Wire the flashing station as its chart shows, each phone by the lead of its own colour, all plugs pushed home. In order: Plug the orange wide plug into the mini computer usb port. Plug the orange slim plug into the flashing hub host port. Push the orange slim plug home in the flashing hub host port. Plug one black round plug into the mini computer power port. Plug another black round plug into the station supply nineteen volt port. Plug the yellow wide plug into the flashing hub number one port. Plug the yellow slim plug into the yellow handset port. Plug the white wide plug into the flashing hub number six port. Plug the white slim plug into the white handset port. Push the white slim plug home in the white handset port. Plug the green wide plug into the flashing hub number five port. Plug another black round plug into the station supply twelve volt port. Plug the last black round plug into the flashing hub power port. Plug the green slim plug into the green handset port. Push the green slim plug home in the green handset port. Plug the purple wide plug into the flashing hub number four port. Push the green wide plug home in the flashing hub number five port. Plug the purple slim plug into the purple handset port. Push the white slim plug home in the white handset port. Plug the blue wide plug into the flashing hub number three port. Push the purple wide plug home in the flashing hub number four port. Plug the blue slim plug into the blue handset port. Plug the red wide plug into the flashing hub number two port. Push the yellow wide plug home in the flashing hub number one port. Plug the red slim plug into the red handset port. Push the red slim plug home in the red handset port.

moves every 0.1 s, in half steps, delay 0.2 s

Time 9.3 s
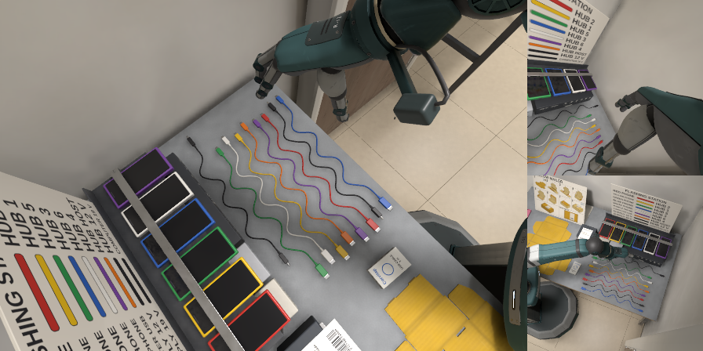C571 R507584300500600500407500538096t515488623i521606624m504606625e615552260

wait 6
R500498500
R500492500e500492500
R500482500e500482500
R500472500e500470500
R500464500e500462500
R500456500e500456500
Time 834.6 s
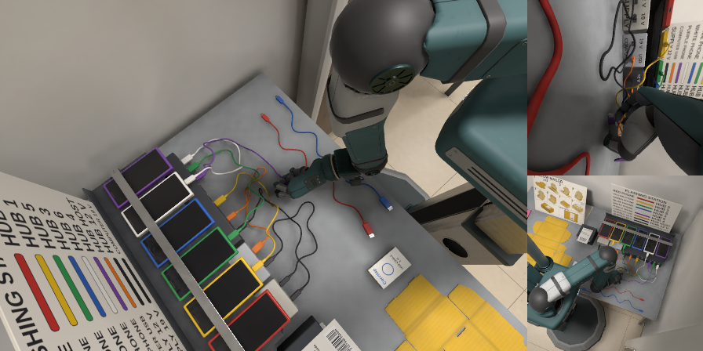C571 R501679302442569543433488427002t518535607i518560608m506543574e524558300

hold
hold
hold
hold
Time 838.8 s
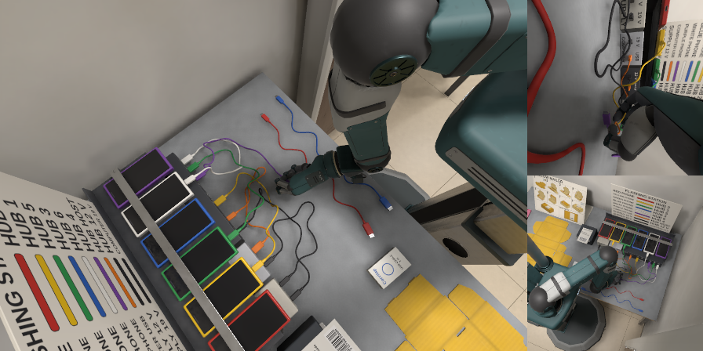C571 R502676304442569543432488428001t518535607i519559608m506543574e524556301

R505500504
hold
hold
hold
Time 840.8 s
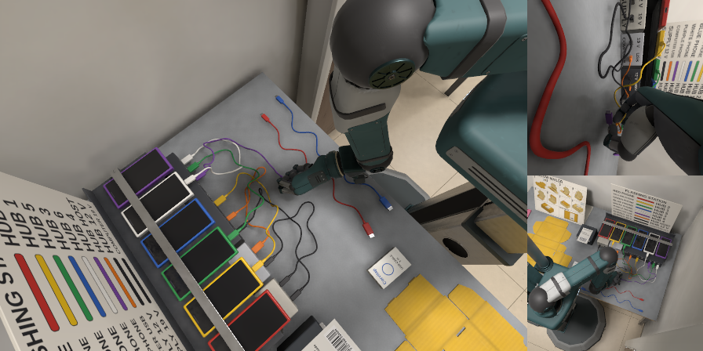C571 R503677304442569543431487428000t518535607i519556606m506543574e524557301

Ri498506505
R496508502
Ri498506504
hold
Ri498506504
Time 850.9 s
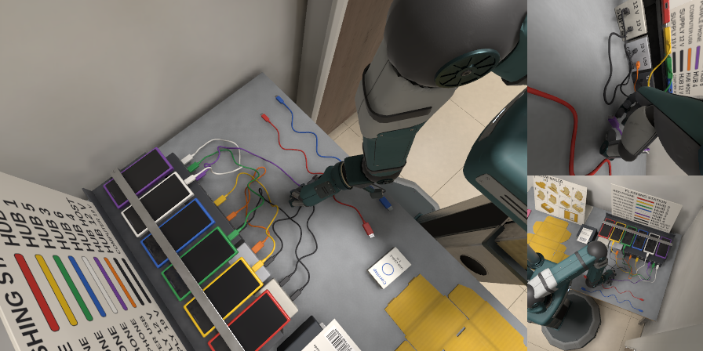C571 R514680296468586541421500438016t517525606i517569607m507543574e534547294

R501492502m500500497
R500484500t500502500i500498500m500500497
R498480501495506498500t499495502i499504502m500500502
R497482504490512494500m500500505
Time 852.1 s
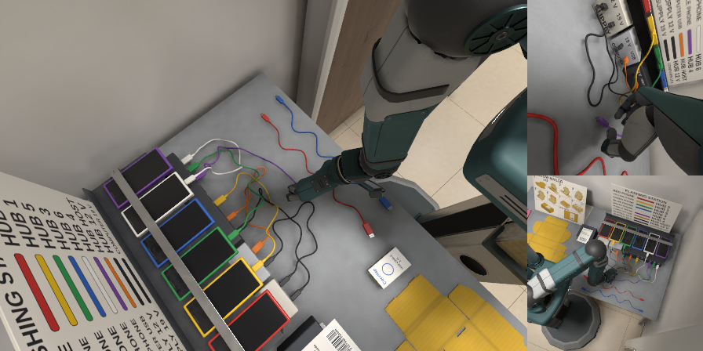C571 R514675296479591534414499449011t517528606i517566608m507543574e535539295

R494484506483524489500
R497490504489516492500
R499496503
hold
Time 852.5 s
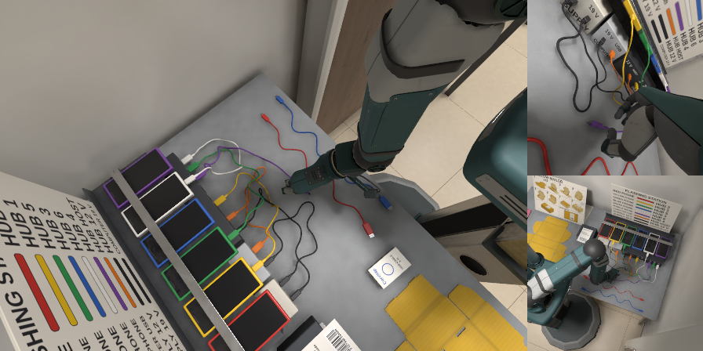C571 R513672297491596525406500465011t517528606i517566608m507543574e537533297

hold
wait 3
R505518497
R509532495500498500500
R506534494
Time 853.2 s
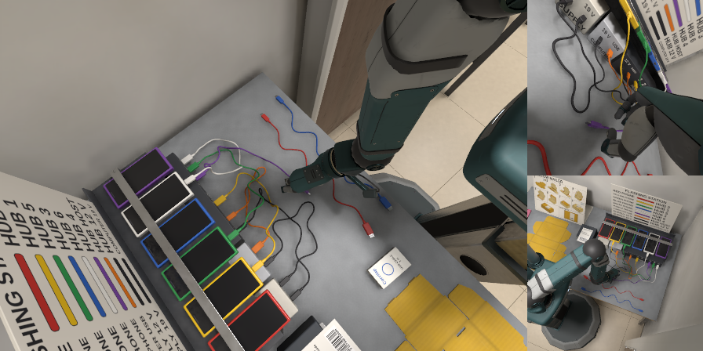C571 R513672297491597524406500466011t517528606i517566608m507543574e537532298

R502524495
R496516493500498500500
R493508492
R492502490500498500500
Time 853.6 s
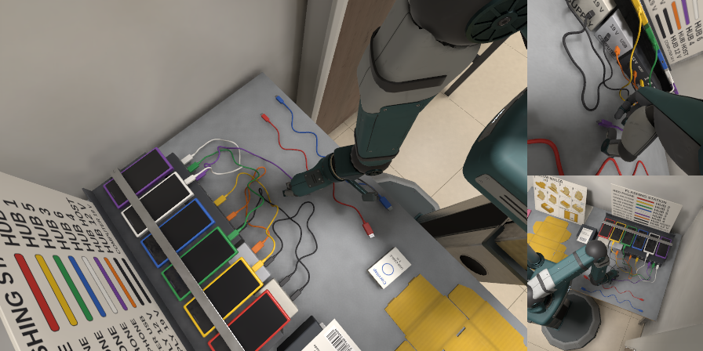C571 R514678296491597524406500465011t517528606i517566608m507543574e536538297

R492500489500498500500
R492500489501496502500
R490500490
R491500491500498500500
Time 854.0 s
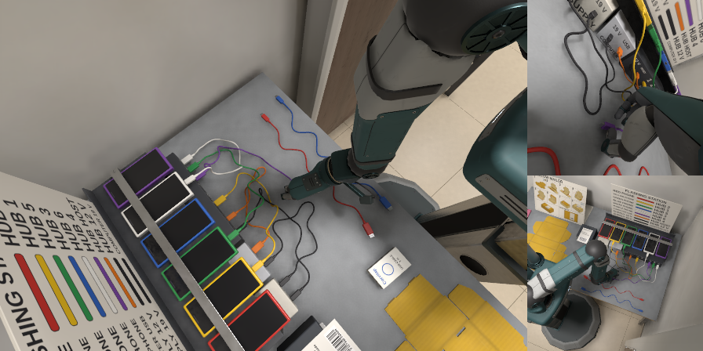C571 R512679294491597524407500464011t517528606i517566608m507543574e535539295

R492498490
R493494492500498500500
R494488494
R499482498
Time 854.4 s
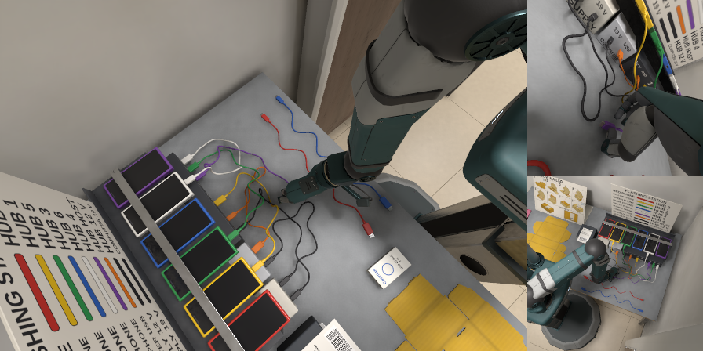C571 R510679293490597524408500462011t517528606i517566608m507543574e535539294

R505474504500502500500
R513466516500504500500
R517462523500506500500
R514476517
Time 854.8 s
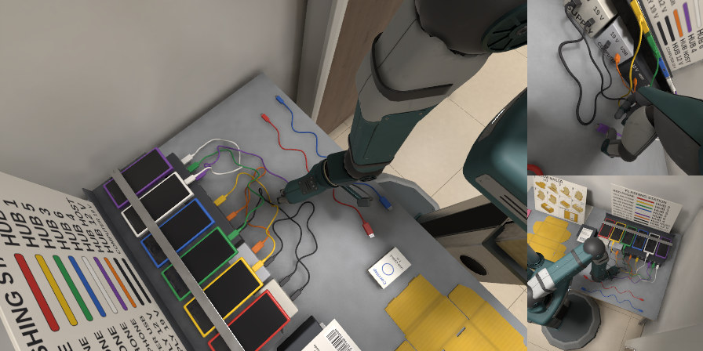C571 R510676292490597524408500461011t517528606i517566608m507543574e536536294

R507490508
hold
hold
hold
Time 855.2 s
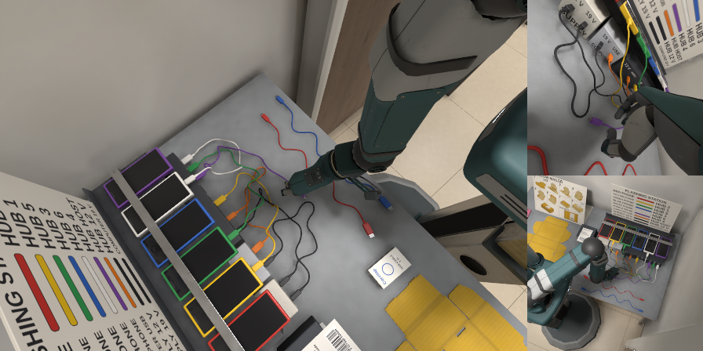C571 R513671295491597524407500464011t517528606i517566608m507543574e538531296

hold
hold
hold
hold
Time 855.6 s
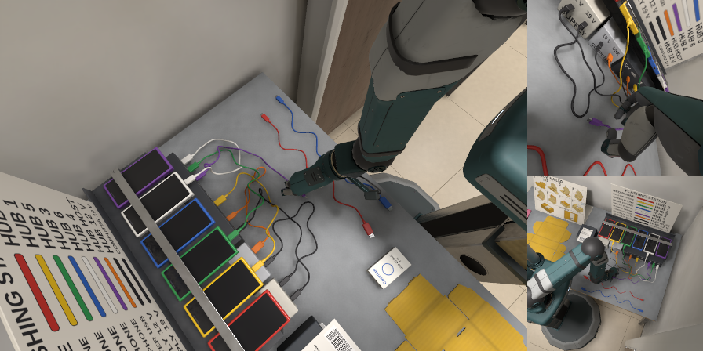C571 R513671295491597524407500464011t517528606i517566608m507543574e538531296

hold
hold
hold
hold
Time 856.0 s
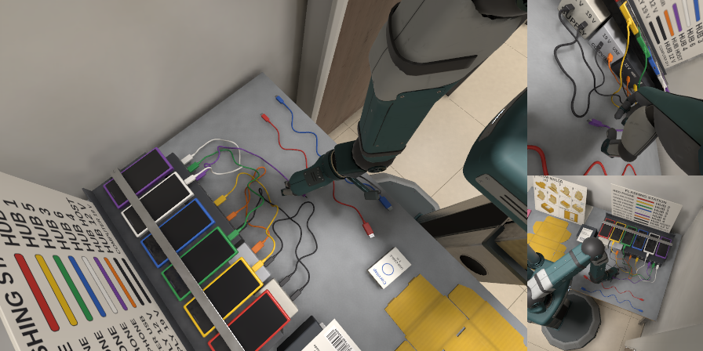C571 R513671295491597524407500464011t517528606i517566608m507543574e538531296

hold
R502494504507490505500
R506488506516480509500
R508486507522474511500
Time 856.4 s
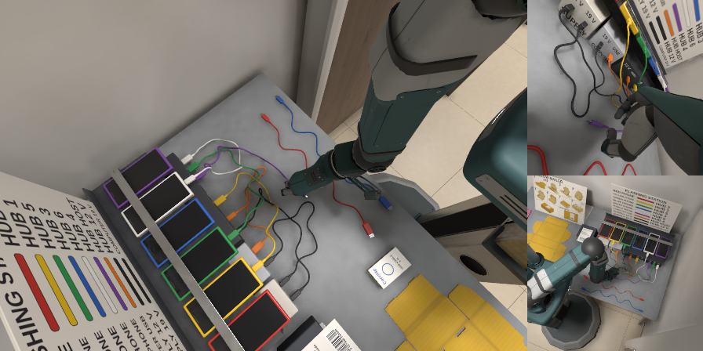C571 R513671295491597524407500464011t517528606i517566608m507543574e538531296

R507486505522476511500
R506492503513484507500
R503496501505494502500
hold
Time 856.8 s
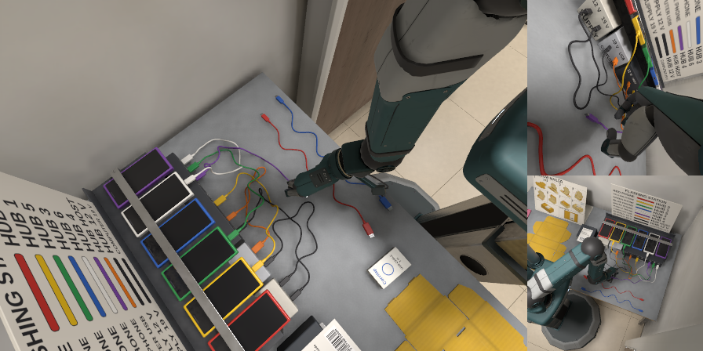C571 R513668297480592534414500450011t517528606i517566608m507543574e538530296

hold
hold
Rt501498504i499504506
Rt501490513i497516515
Rt500472518i498531517
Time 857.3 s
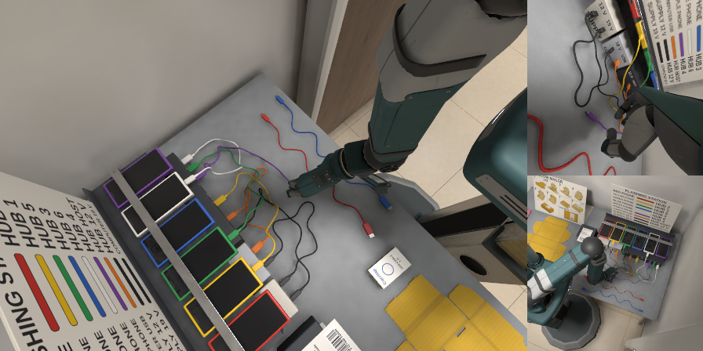C571 R514667297478591536415500447011t517528606i517566608m507543574e538530296

Rt498468513i499534509
Rt498471505
Rt499483499
Rt499492499i500504499
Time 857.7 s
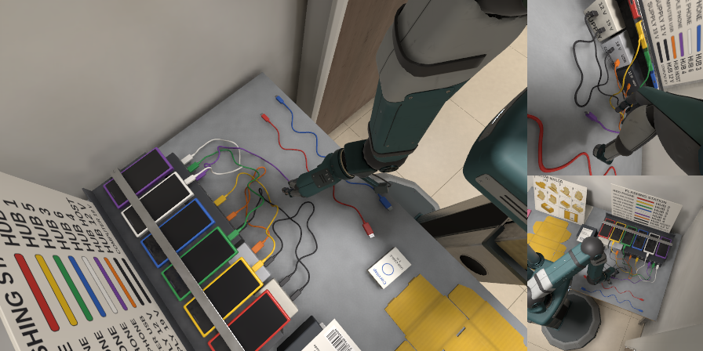C571 R514667297478591536415500448056t517500625i515599625m507543574e538530296

Rt499497499
hold
Rt499508501i500495502
Rt500516501i500488502
Rt500515501
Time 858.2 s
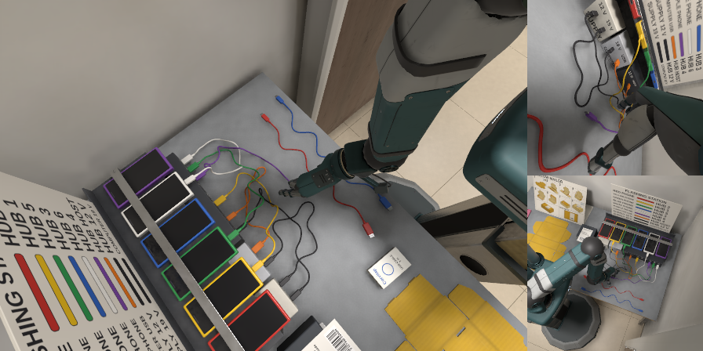C571 R514667297478591536415500448071t515488623i515606623m507543574e538530296

Rt500512500i500487500
Rt500512500i500489500
Rt500514500i500489500
Rt500514500i500488500
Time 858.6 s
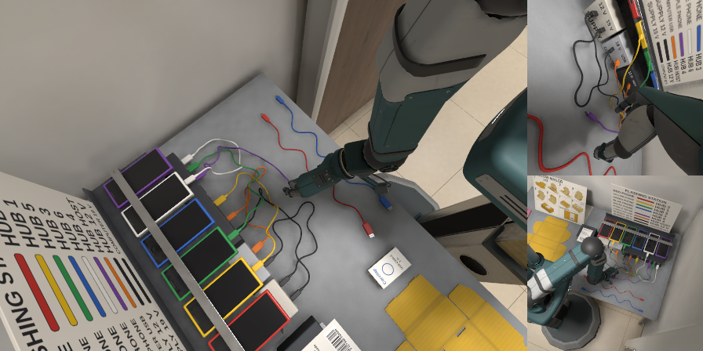C571 R514667297478591536415500448047t515505624i515591625m507543574e538530296

Rt500511500i500489500
Rt500509500i500488500
Rt500499500i500498500
Rt501504499i501494499m500500498
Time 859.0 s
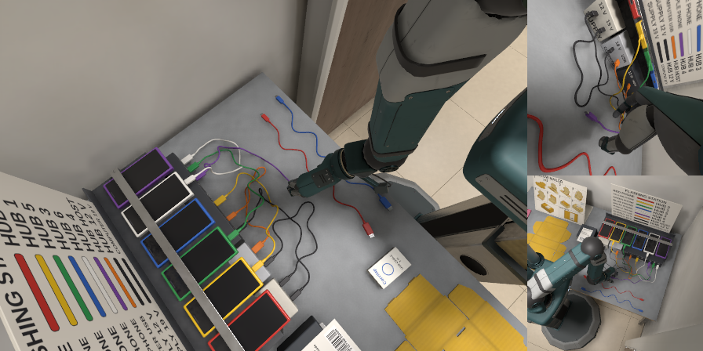C571 R514667297478591536415500448027t515519624i515579626m507543574e538530296

Rt500499500i500498500m499500500
Rt500505499i500493499m500500499
Rt500501500i500498500m500500501
Rt500503500i500497500
